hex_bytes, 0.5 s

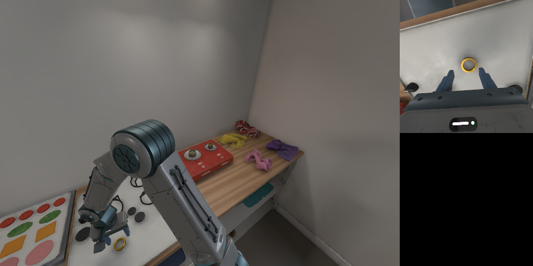R -337 653 253, 1 100 1, -90 1 -44, 59. Base. Camera 711, 0 51 86, 100 0 0

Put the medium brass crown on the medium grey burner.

82184B81B800800800762800800800
